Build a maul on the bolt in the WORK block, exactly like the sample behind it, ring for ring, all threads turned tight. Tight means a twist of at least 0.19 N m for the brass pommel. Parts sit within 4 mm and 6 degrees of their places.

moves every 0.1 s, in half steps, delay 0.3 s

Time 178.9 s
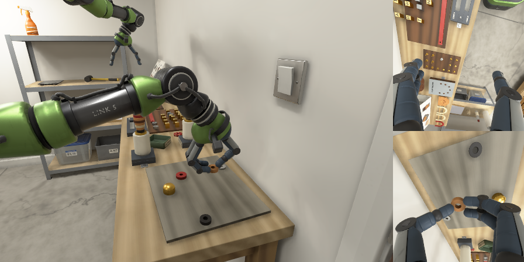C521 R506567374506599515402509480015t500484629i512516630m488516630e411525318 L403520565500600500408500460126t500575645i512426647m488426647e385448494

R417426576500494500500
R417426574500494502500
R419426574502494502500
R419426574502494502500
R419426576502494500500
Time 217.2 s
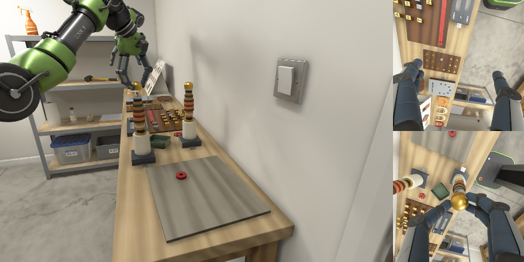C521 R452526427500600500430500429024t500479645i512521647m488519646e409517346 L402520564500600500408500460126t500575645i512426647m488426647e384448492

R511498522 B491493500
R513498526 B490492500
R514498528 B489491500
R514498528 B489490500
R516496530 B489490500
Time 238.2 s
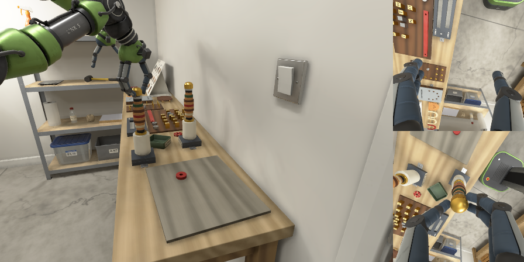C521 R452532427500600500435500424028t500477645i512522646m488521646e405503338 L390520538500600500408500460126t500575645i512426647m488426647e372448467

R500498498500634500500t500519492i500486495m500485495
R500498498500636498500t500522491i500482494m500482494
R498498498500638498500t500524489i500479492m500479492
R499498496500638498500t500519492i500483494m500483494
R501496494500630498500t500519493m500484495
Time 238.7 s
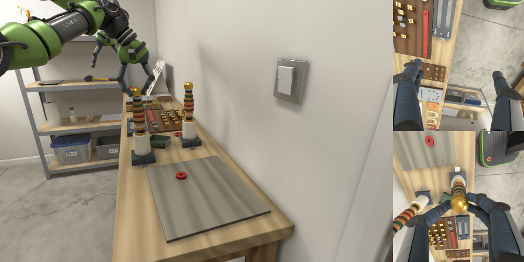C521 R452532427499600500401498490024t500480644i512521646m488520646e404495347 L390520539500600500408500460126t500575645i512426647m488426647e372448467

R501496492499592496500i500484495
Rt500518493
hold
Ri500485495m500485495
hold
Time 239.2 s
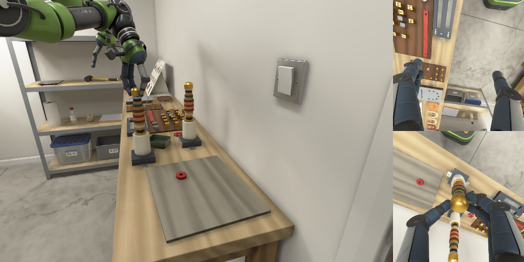C521 R452532426500600500429500571024t500480644i512521646m488519646e408479357 L390520539500600500408500460126t500575645i512426647m488426647e372448467

hold
R499496496500500500500t500518493
Rt500514495i500489496m500489496
R499498496500492500500t500505499i500496499m500496499
R499498496500478500500t500499500i500501500m500501500
R497498495500440500500t500498500i500502500m500502500
R496498497500402500500t500497500i500503500m500503500
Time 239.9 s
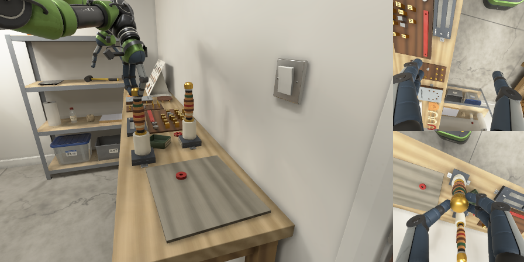C521 R452532427500600500431500572025t500479645i512521646m488520646e408479358 L390520539500600500408500460126t500575645i512426647m488426647e372448467

R499498496500376500500m500503500
R499496496500366498500
R499498494500362498500
R499498496502362498500
R501498496502362498500m500502500
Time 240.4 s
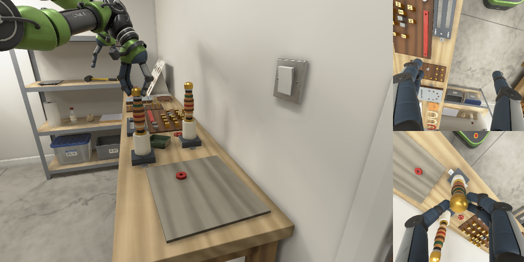C521 R452532427499600500402499522031t500476645i512524646m488523646e404493349 L390520539500600500408500460126t500575645i512426647m488426647e372448467

R500496498502370498500
R500496498502408498500
R500498498502452498500t500499500
R501498496i500501500
Rt500498500
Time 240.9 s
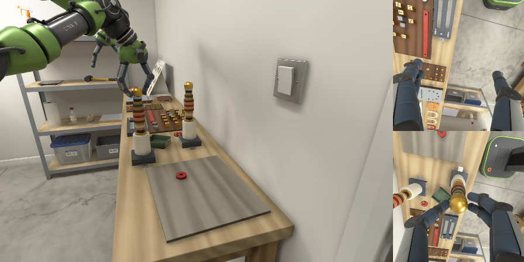C521 R452532427500600500433500425033t500475645i512525646m488525646e405503338 L390520538500600500408500460126t500575645i512426647m488426647e372448467

hold
hold
R499498496500504500500t500504500i500495500m500495500
R499498496500506500500
R498498498500512500500
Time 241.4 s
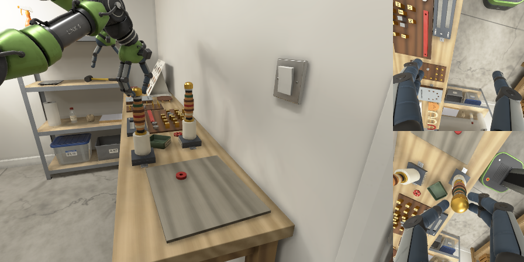C521 R452532427500600500439500421035t500473645i512525646m488525646e406503338 L390520539500600500408500460126t500575645i512426647m488426647e372448467

R498498498500522500500t500504500i500496500m500499500
R499500496500558500500t500504499i500497499m500496499
R499500496500596500500t500512496i500491497m500490497
R499498496500622500500t500519492i500485494m500483494
R498498498500634500500t500522490i500483494m500481493
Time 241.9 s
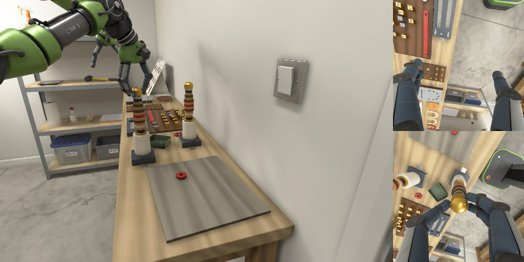C521 R452532427500600500423500437026t500478645i512520646m488521647e405503339 L390520538500600500408500460126t500575645i512426647m488426647e372448467

R500496498500638498500t500523489i500482493m500480492
R500496498500638498500t500525488i500480492m500478491
R501496496498638498500i500479492
R501496494498630498500m500477491
R501496492498592498500
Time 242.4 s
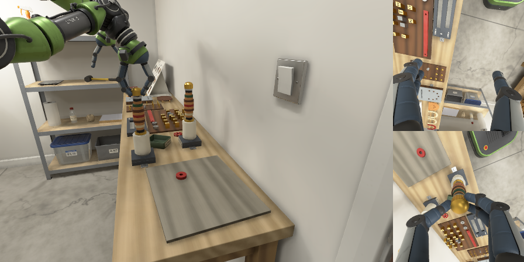C521 R452532427499600501402499521022t500481644i512519646m488520646e405492350 L390520539500600500408500460126t500575645i512426647m488426647e372448467

hold
hold
hold
hold
hold
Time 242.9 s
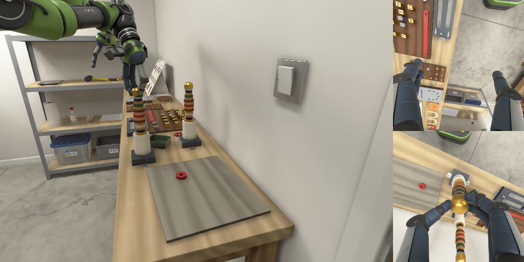C521 R452532427500600500432500573022t500481644i512519646m488520646e408479358 L390520539500600500408500460126t500575645i512426647m488426647e372448467

hold
hold
R497494495
hold
R497494495
R499494496
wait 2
R499494496500494500500t500518492i500484494m500483493
R499494496500480500500t500506498i500495498m500494498
R499494496500440500500t500499500i500501500m500501500
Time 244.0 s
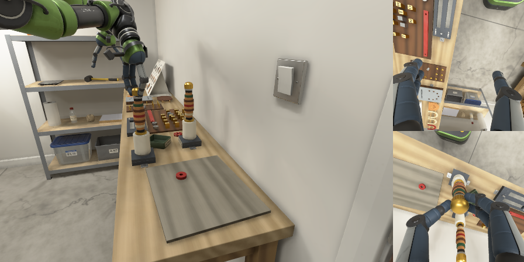C521 R452532427500600500432500573022t500481644i512519646m488520646e408478358 L390520539500600500408500460126t500575645i512426647m488426647e372448467

R497494495500402498500t500498500i500502500m500502500
R497496495500376498500t500498500i500503500m500503500
R497498494500366498500
R499498494500362498500
R501498496500360498500
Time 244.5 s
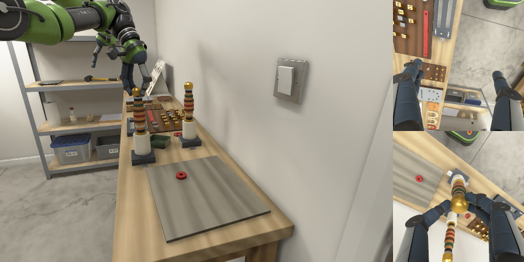C521 R452532427499600500409499541027t500477644i512522646m488522646e405489351 L390520539500600500408500460126t500575645i512426647m488426647e372448467

R501498496500362498500
R500498498502370498500
R501498496502408498500
R501496496502452498500i500501500m500501500
R499498496
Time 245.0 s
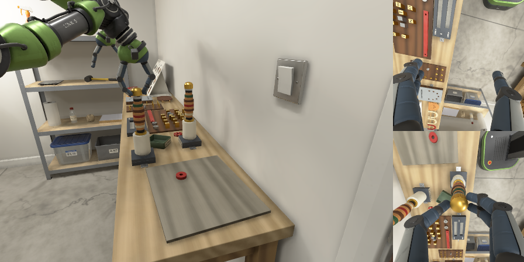C521 R452532427499600499418499443030t500477644i512523646m488523646e405502340 L390520538500600500408500460126t500575645i512426647m488426647e372448467

hold
Rt500499500i500501500m500501500
Rt500498501
hold
Rt500498501i500501500
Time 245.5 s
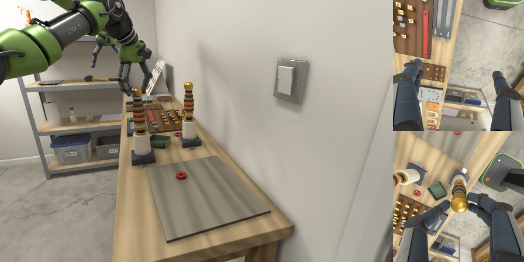C521 R452532427500600500439500421033t500475645i512524646m488525646e406503338 L390520539500600500408500460126t500575645i512426647m488426647e372448467

R499500496
Rm500501500
Rt500499500
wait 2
R499498496500502500500t500504500i500496500m500496500
R499496496500506500500
R499496496500512500500m500496500
R498496498500522500500t500504500i500496500m500496500
R499498496500558500500t500505499m500496499
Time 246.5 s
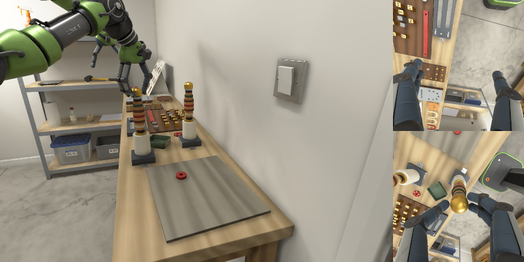C521 R452532427500600500437500422029t500477645i512522646m488523646e406503338 L390520538500600500408500460126t500575645i512426647m488426647e372448467

R499498496500596500500t500516494i500489497m500488496
R499498496500622500500t500526487i500481492m500479492
R498498498500632498500t500527486i500479491m500478491
R500496498500636498500i500479491m500477491
R500496498500638498500t500526488i500478491
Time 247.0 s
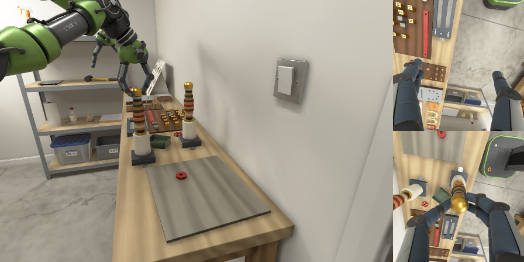C521 R452532426499600499408499460023t500480644i512519646m488521646e404500342 L390520538500600500408500460126t500575645i512426647m488426647e372448467

R501496496500638498500m500476491
R501496494500630498500
R501496494499592496500
R501496492498548498500
R499496494
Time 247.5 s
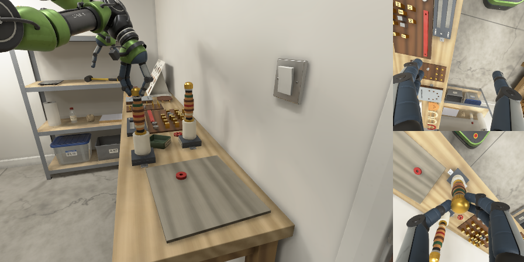C521 R452532427499600501418499557022t500481644i512519646m488520646e407484355 L390520539500600500408500460126t500575645i512426647m488426647e372448467

hold
hold
Rt500525488m500478491
hold
hold
R499494496
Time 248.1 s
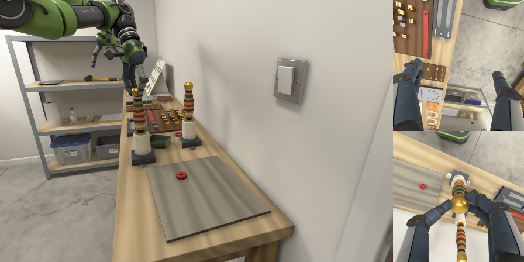C521 R452532427500600500432500573022t500481644i512519646m488520646e408479358 L390520539500600500408500460126t500575645i512426647m488426647e372448467

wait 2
R499494496500494498500t500513495i500489496m500488496
R499494496500480498500t500501500i500499500m500499500
R497494495500440500500t500499500i500501500m500501500
R496496497500402500500t500498500i500503500m500503500
R497498495500374500500
R499498496500364498500m500502500
R499498494500362498500t500500499
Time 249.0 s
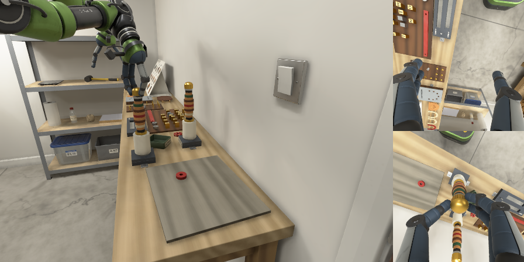C521 R452532427499600500413499550027t500478644i512522646m488522646e406485354 L390520539500600500408500460126t500575645i512426647m488426647e372448467

R501498496500362498500
R501498496500362498500
R500498498502370498500
R501498496502408498500
R501496496502452498500
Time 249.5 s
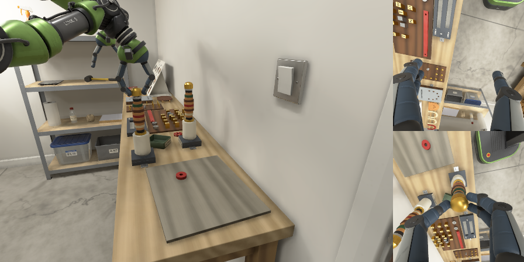C521 R452532427499600499408499461030t500477644i512523646m488523646e404500342 L390520538500600500408500460126t500575645i512426647m488426647e372448467

hold
hold
hold
hold
hold
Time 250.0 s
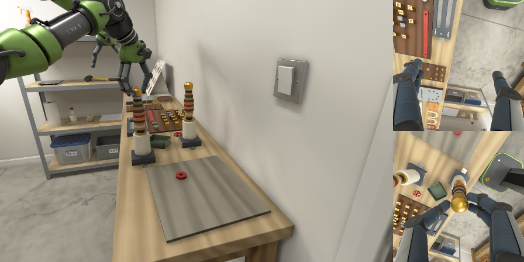C521 R452532427500600500439500421030t500477644i512523646m488523646e406503338 L390520538500600500408500460126t500575645i512426647m488426647e372448467

hold
R497500495
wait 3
R498500498500502500500t500496502i500498501m500497501
R498500498500506500500i500497501m500496501
R498498498502512500500i500496501
R501498496502522500500t500505499i500497499m500496499
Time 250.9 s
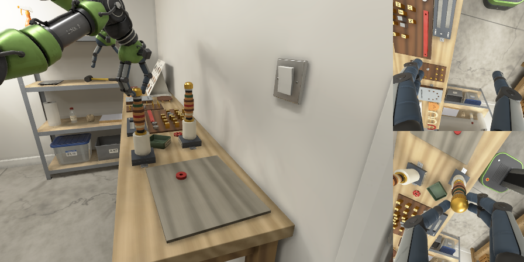C521 R452532427500600500439500421030t500476644i512523646m488523646e406503338 L390520538500600500408500460126t500575645i512426647m488426647e372448467

R501498496500558500500t500518494i500488495m500488495
R501498496500596500500t500528488i500481492m500480491
R498496498500624500500t500528487i500479491m500477490
R498496498500634498500t500527487i500478491m500475489
R500496498500636498500t500526488
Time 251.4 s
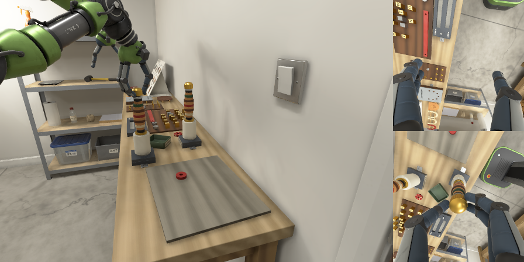C521 R452532427499600500417499443024t500479644i512518645m488520646e404502340 L390520538500600500408500460126t500575645i512426647m488426647e372448467

R501496496500638498500
R501496496500638498500
R501496494498630498500
R501494494498592498500
hold
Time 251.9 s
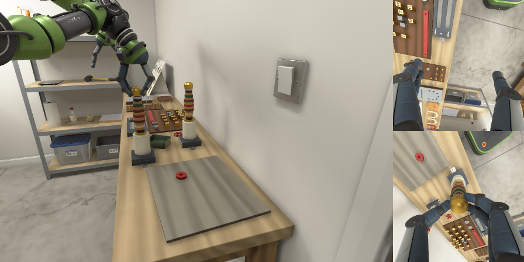C521 R452533427499600500405499531022t500479643i512518645m488519646e406488352 L390520539500600500408500460126t500575645i512426647m488426647e372448467

hold
hold
hold
hold
hold
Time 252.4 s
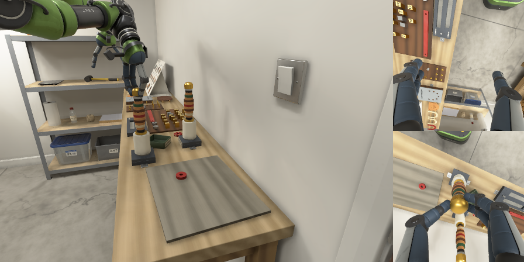C521 R452532427500600500432500573022t500479643i512518645m488519646e408478358 L390520539500600500408500460126t500575645i512426647m488426647e372448467

hold
R499492496
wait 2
R497492495500494500500t500514495i500489496m500487496
R497492495500480500500t500500499i500499500m500499500
R497492495500440500500t500499500i500501500m500501500
R497494495500402500500t500498500i500503500m500502500
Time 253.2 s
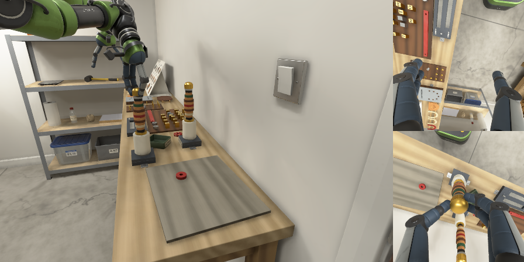C521 R452532427500600500430500572023t500479644i512518645m488519646e408478358 L390520539500600500408500460126t500575645i512426647m488426647e372448467

R497496494500376498500
R499498494500366498500
R501500496500362498500
R501500496500360498500
R501500496502362498500
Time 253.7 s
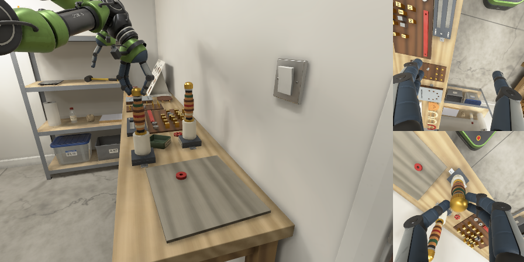C521 R452532427499600500400499502029t500476644i512521646m488522647e404493349 L390520538500600500408500460126t500575645i512426647m488426647e372448467

R499498496502370498500
R501496496502408498500
R500496498502452498500
Ri500499500
R498498498t500502500
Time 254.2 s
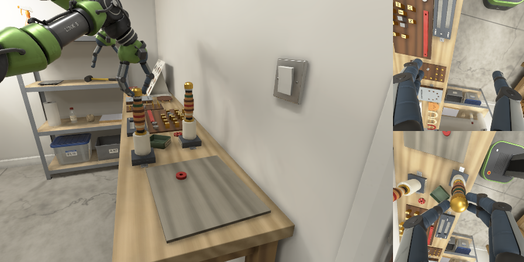C521 R452532427500600500436500423029t500476644i512522646m488522647e405503338 L390520538500600500408500460126t500575645i512426647m488426647e372448467

hold
hold
Ri500498499
hold
R499502496
R499502496t500501499i500498499
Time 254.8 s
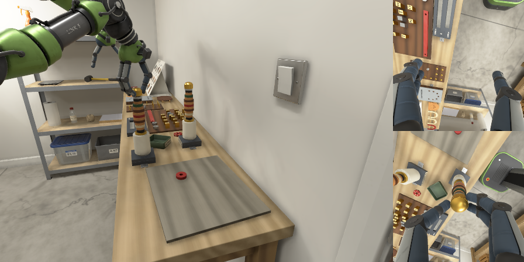C521 R452532427500600500439500421028t500477644i512522646m488522647e406503338 L390520538500600500408500460126t500575645i512426647m488426647e372448467

hold
hold
Ri500498500
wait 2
R499498496500502500500t500501501m500496499
R499498496500506500500t500512497i500490497m500487496
R498498498500512500500t500523491i500482494m500479492
R498500498500522500500t500524489i500481493m500479492
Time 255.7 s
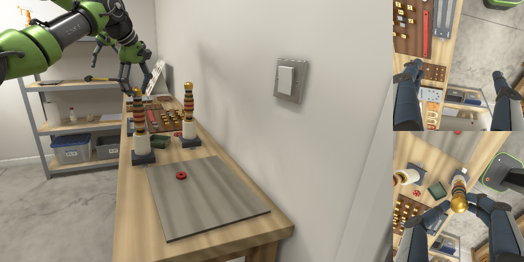C521 R452532427500600500439500421027t500477643i512521645m488522646e406503338 L390520538500600500408500460126t500575645i512426647m488426647e372448467

R499498496500558500500t500519492i500485495m500483494
R499498496500596500500t500518493
R499498496500622500500t500519493i500484495
R498498498500634498500t500518493i500485495
R500498498500638498500t500520492i500483494m500481493
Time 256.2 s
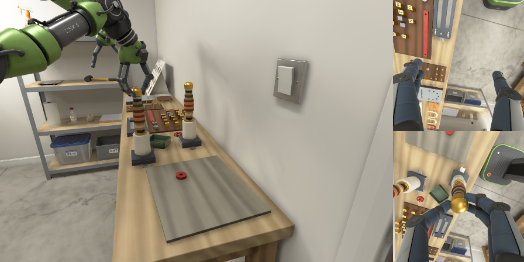C521 R452532426499600500417499444023t500480643i512519645m488519646e404502340 L390520538500600500408500460126t500575645i512426647m488426647e372448467

R500498498500638498500t500523490i500481493m500479492
R501500496500638498500t500526488i500478492m500477491
R501498494498630498500
R501498492498592498500
hold
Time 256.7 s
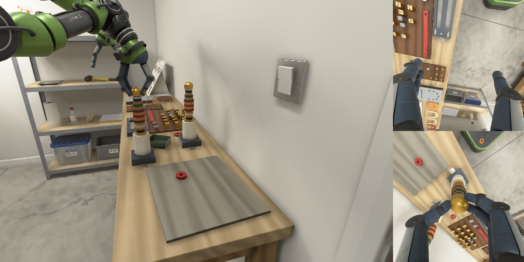C521 R452532427499600501409499540022t500480643i512519645m488519646e406488352 L390520539500600500408500460126t500575645i512426647m488426647e372448467

Rt500521491i500483493m500482493
Rt500520492i500483494
Rt500518493i500486495m500484495
hold
hold
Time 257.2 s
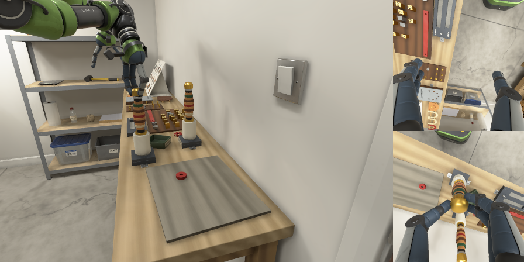C521 R452532426500600500432500573022t500480643i512519645m488519646e408479358 L390520539500600500408500460126t500575645i512426647m488426647e372448467

R499498496500492500500t500509497i500492498m500492498
R499498496500480500500t500499500i500499500m500499500
R498500498500442500500t500499500i500501500m500501500
R498500498500402500500t500498500i500502500m500503500
R497500495500374498500i500502500
R499496496500364498500
